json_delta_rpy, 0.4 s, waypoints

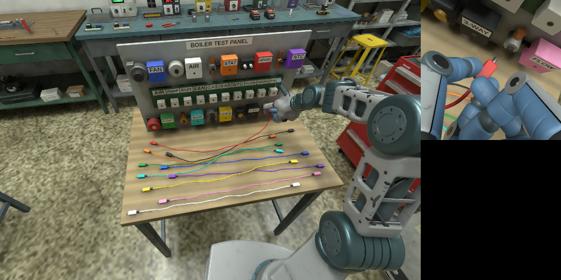R 678 3 151, 58 28 -76, 13 -96 -25, 0, tips 0 -26 159, -23 0 98, 0 -15 134, 0 0 150. Base. Head 9 50. Camera 16 175 698, 64 10 -76, 15 -99 0

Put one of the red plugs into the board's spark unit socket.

{"arm": {"position": {"x": 27.5, "y": 17.7, "z": 32.2}, "rotation": {"roll": 0.3, "pitch": 0.2, "yaw": 15.9}, "thumb": {"thumb_x": 0.0, "thumb_y": 29.7, "thumb_z": -15.7}, "index": {"index_x": 0.1, "index_y": 0.0, "index_z": 0.0}, "middle": {"middle_x": 0.0, "middle_y": 3.2, "middle_z": 3.6}, "ring": {"ring_x": 14.5, "ring_y": 0.0, "ring_z": -11.7}}, "base": {"forward": 0.1, "left": 0.0, "turn_left": 0.0}}
